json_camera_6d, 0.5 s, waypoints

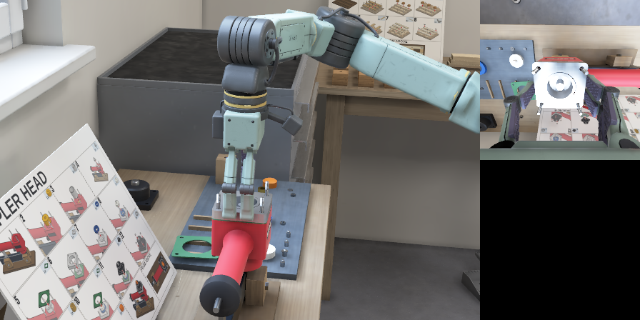R 4 60 1165, -3 94 35, -14 34 -93, 83. Base. Camera 628, 3 -94 -34
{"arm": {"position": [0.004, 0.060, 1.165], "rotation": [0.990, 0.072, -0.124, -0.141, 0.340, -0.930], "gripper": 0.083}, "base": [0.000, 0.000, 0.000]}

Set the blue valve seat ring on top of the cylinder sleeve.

{"arm": {"position": [0.004, 0.054, 1.163], "rotation": [0.990, 0.072, -0.124, -0.141, 0.339, -0.930], "gripper": 0.098}, "base": [0.000, 0.000, 0.000]}
